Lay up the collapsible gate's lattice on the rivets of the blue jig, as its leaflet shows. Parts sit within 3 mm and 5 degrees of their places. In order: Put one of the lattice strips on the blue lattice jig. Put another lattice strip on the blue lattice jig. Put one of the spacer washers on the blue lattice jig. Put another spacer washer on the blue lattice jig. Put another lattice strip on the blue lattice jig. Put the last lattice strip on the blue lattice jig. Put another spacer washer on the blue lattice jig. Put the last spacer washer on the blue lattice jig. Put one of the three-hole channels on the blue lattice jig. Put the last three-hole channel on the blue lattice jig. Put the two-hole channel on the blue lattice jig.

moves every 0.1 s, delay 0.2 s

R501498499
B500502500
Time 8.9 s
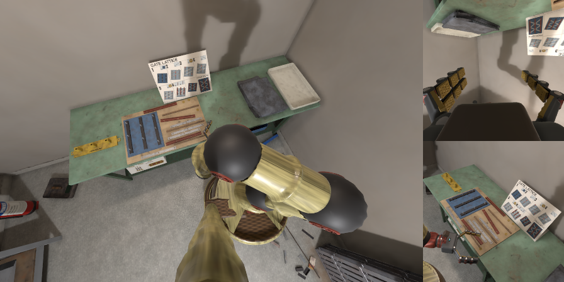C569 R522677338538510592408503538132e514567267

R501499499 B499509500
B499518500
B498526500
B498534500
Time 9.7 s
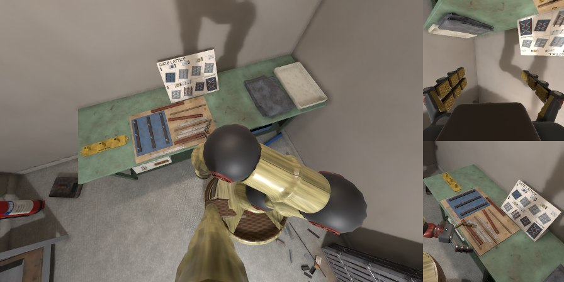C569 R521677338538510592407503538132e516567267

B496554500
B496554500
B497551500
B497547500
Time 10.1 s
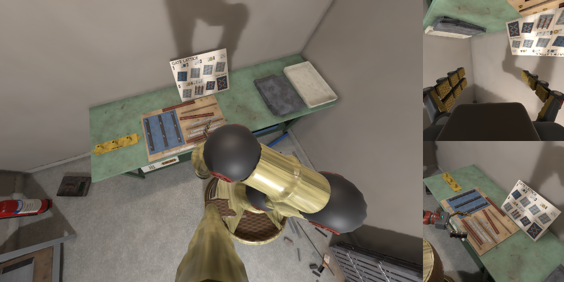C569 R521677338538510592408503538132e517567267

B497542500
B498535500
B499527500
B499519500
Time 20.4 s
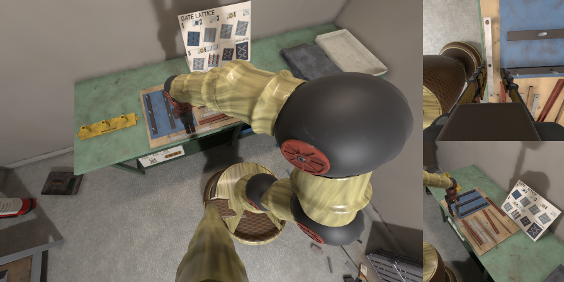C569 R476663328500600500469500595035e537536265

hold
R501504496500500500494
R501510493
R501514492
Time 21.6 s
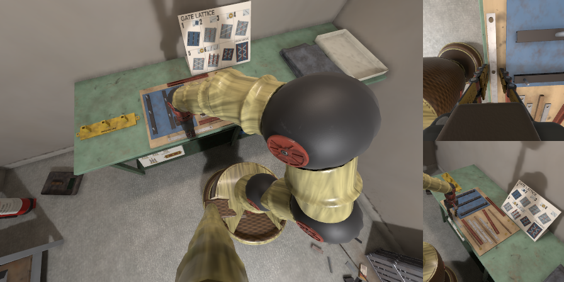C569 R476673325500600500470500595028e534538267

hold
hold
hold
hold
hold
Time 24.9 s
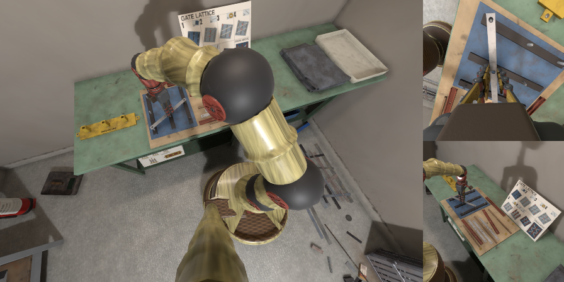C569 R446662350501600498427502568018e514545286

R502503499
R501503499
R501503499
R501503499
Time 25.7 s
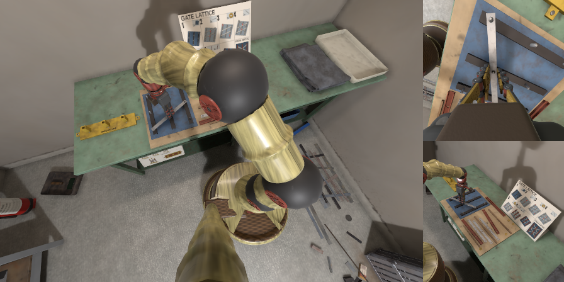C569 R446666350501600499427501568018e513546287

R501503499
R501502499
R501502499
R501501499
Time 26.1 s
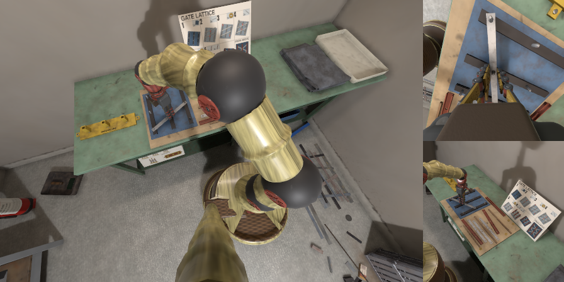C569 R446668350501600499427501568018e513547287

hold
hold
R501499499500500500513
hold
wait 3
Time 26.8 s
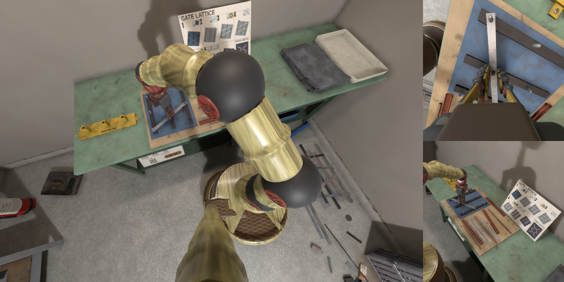C569 R446669350501600499427501568018e512547287

hold
hold
hold
R501493499
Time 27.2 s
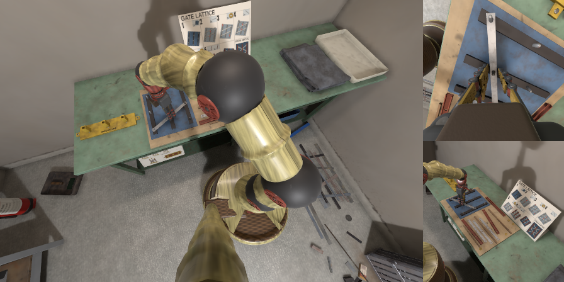C569 R446669350501600499427501568030e512547288

R501482499
R502472501502501503500
R505468503506504509500
R510471506509506513500
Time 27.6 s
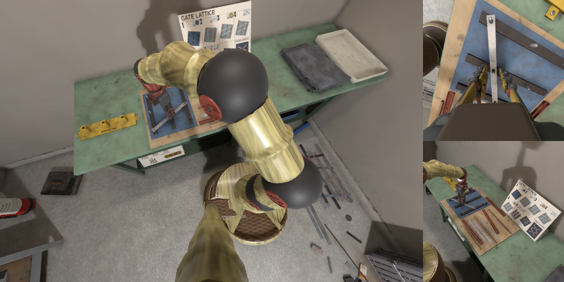C569 R446665349500600499427501568031e513546286

R516475511510507514500
R522482516511507513500
R525487520512508512500
R529492521513508511500
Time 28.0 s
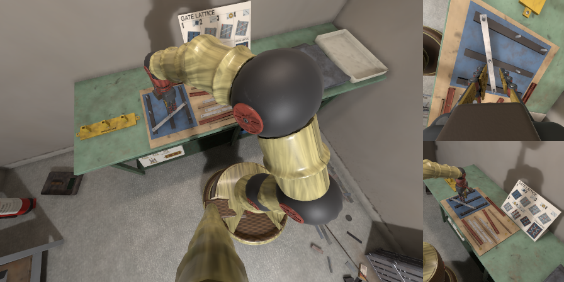C569 R451654354483598513435479573031e525540278

R531495522514509509500
R535497524513510507500
R540497529509511504500
R545498532504512502500
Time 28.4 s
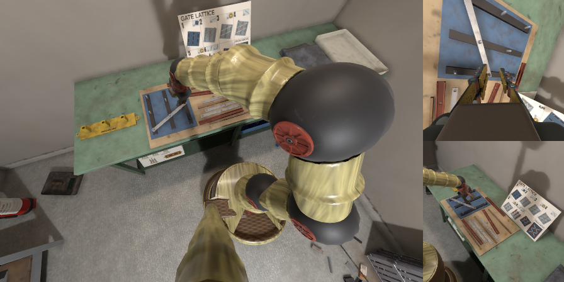C569 R463652363472590533450456575031e536537269

R546499533501513500500
R545500530496512500500
R542499527490510501500
R537500524486507503500
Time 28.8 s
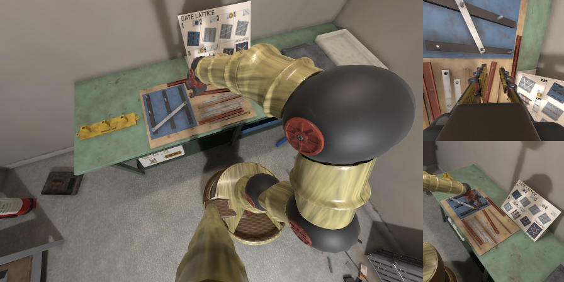C569 R480652377475587542464451580031e540537268

R531501520484505505500
R527503517483504506500
R525504515483504507500
R523508513483504508500
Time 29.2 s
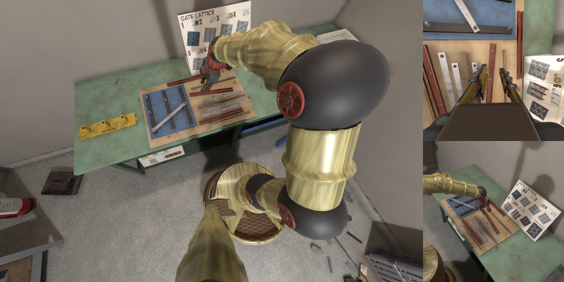C569 R494652386473593525475468591031e541538279

R520510512484503509500
R516512509486502509500
R511512506488502508500
R506510502491502506500
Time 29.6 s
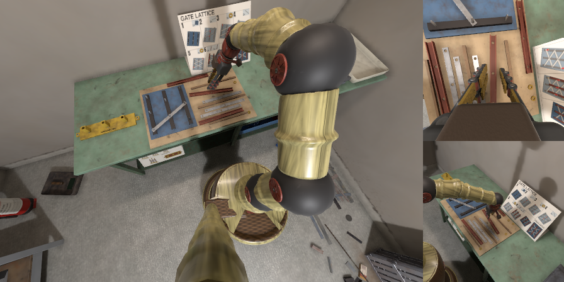C569 R503656392462592504482489598031e543543295

R503508500494501504500
R502505499497500503500
hold
hold
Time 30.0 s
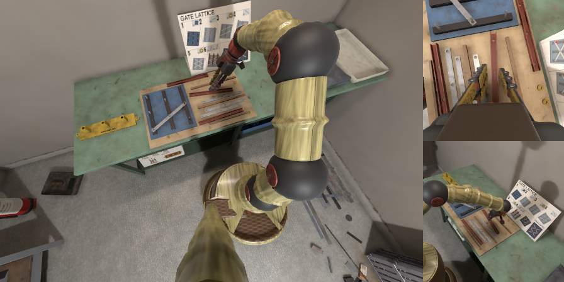C569 R505661393454589493484499599031e545549305

R501498499500500500500
hold
hold
R496503505
R490507510
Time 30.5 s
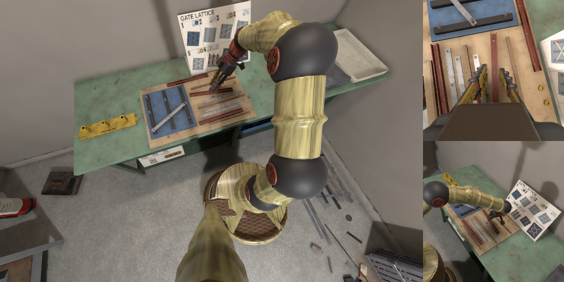C569 R505661393454588493484500599031e546549306

R488509513
R489508512
R494508506
R499507501
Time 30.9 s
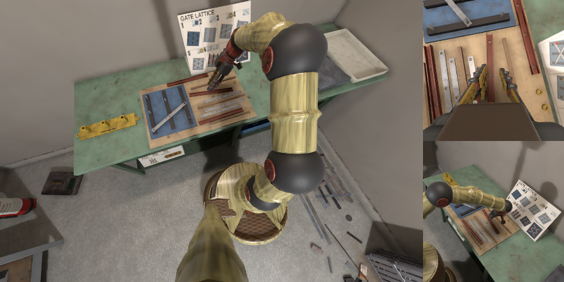C569 R502664397454588492484500599031e544552310

R501506499
R501504499
R501503499
R501501499
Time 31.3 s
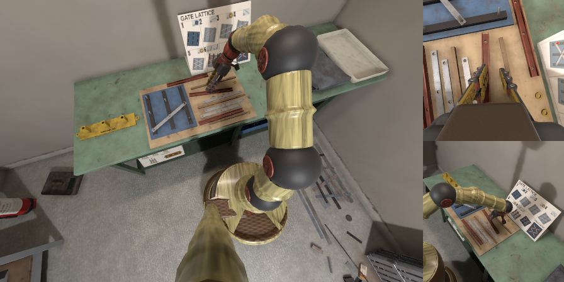C569 R500668399454588492484500599031e543554313

R500499502
R500498504
R500498505
R500499505
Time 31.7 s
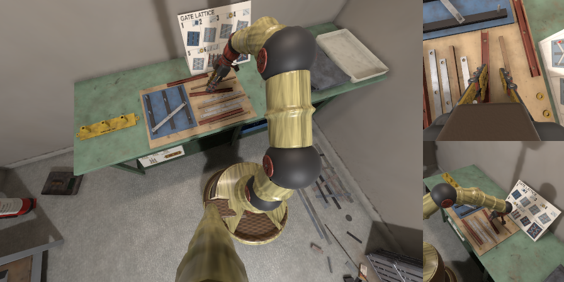C569 R500669399454588493484500599031e543555314

R500499504500500500500
R500497502
R501493500
R502489498
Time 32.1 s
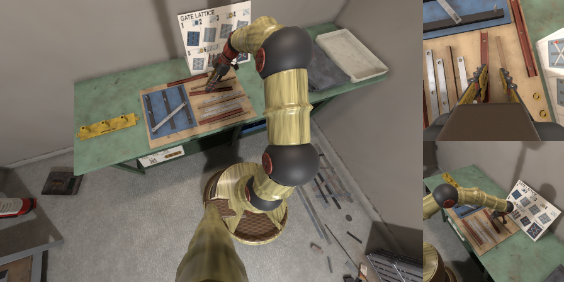C569 R499669401454588492484500599031e543556316

R505486494
R508486489
R510490487
R510494487
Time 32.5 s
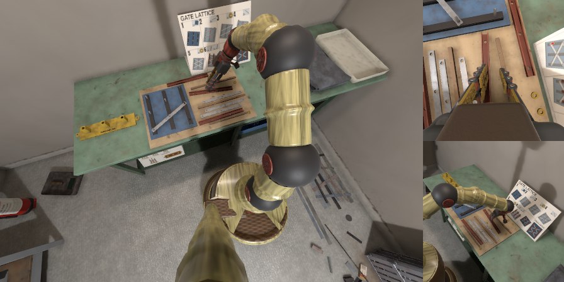C569 R500666401454588493484500599031e543555314

hold
R503498497
hold
R501499499
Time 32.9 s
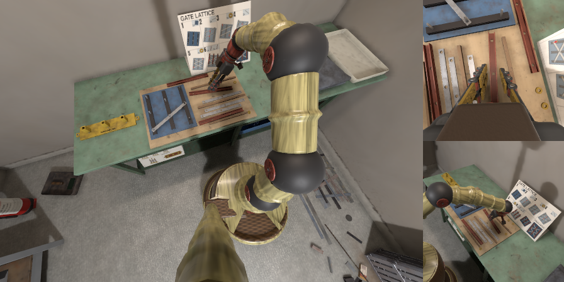C569 R503663397454588493484500599031e545552310

R501497499500500500497
R501487499
R502477498501500499500
R508473494503499494500
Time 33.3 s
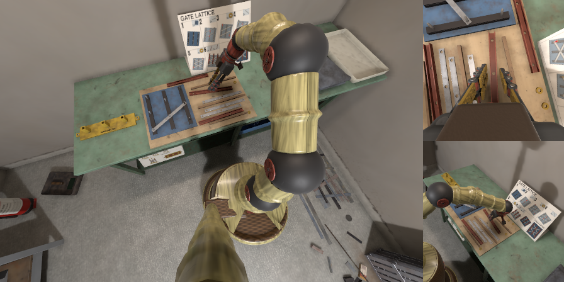C569 R503664396454588492484500599031e545552310

R514476489505497488500
R521483485507496485500
R526493482506495483500
R527506481504495483500
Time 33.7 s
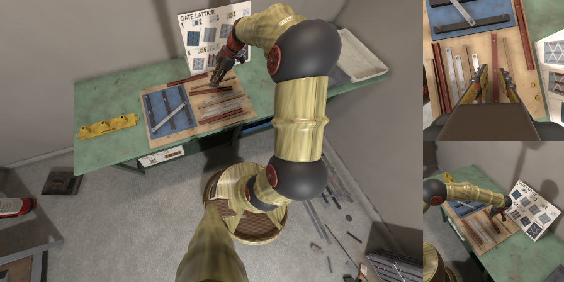C569 R506655394461592495482498598028e544546303

R525515483502494483500
R517521488501495485500
R510520493501496487500
R504517497500497490500
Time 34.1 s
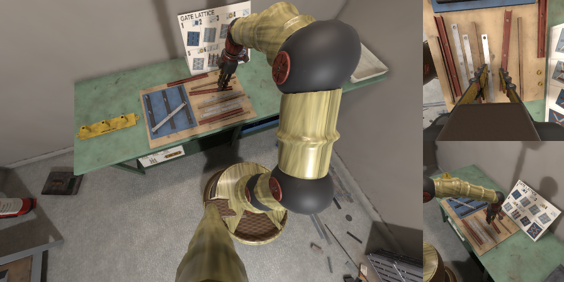C569 R517656388484599500474496596028e543542295

R502511498500498493500
R501505499
hold
hold
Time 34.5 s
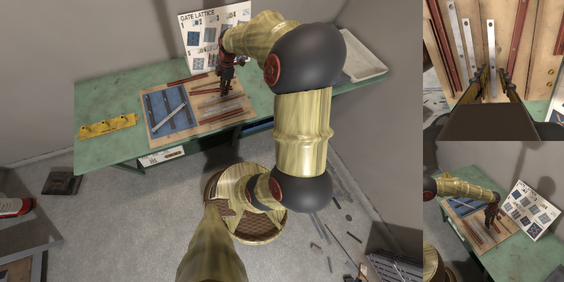C569 R519664386499600500469500595028e540544296

hold
R501502501500499500485
R500505503
R499506503
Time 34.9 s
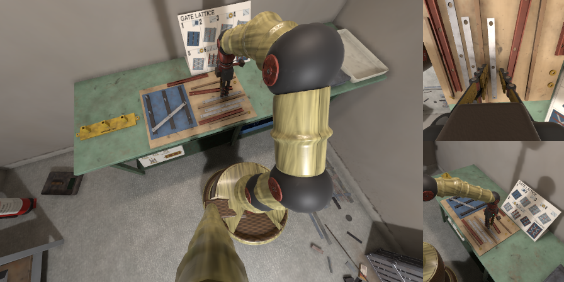C569 R519664386500600500469500595028e540544296

R499505504
R500504503
R500505502e498508508
R500506501e498508508
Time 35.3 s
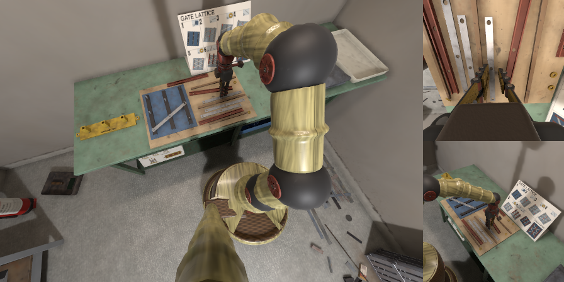C569 R519667387500600500468500595019e539545298

R501508500e498507508
R501506500e499505507
R501505499e499504506
R501502499e499503505
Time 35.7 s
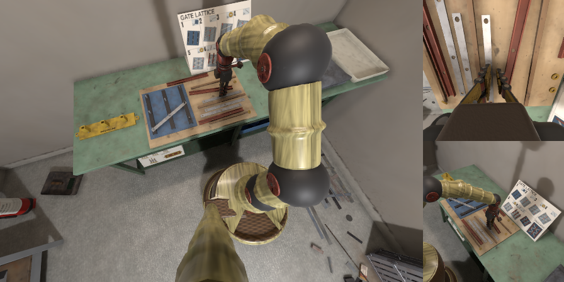C569 R518670388500600500468500595013e539546300

R501500499e499503505
R500500501e499504506
R499500503e498505508
R499500505e498505509
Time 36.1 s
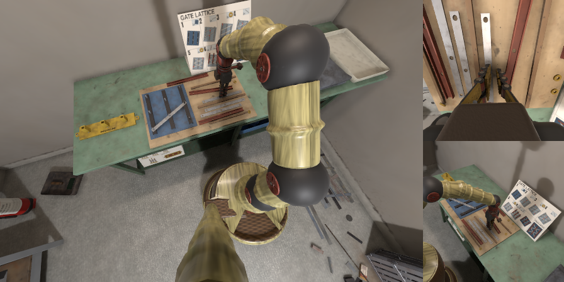C569 R518671388500600500468500595013e539547301

R499500505e498505508
R499500504e498504507
R500499502e499503505
R501496500e499501503
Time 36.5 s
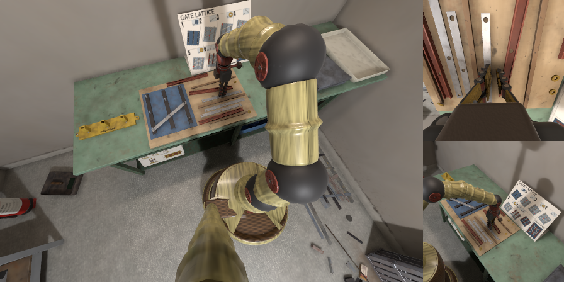C569 R518671390500600499468501595013e538548303

R501491499e500499500
R502488496e501497497
R503487492e501496495
R504492490e501497495
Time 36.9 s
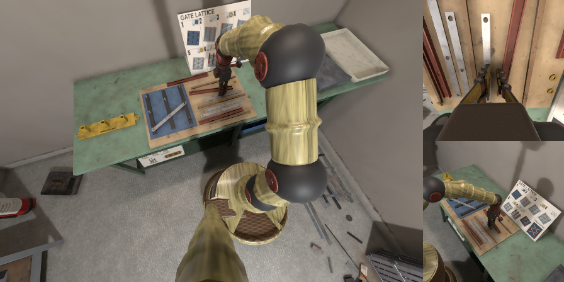C569 R518670391500600500468500595013e539548302

R503496492e501499498
R502499495e500501501
Re500502503
hold
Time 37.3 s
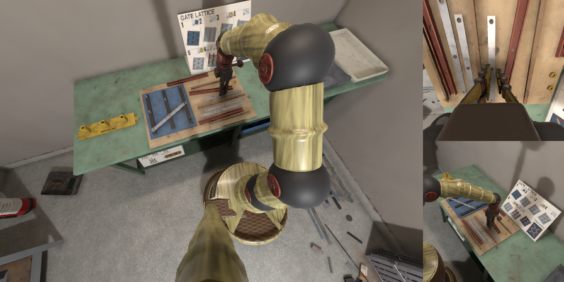C569 R519667388500600500468500595013e539546299

R501498499
R501498499500500500514
hold
R501498499
hold
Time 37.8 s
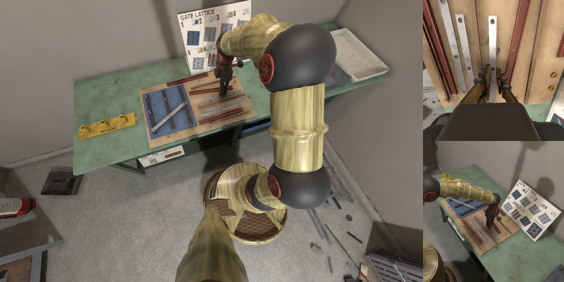C569 R519667387500600500468500595013e539545299

hold
hold
R501499499
R501502499500502500500
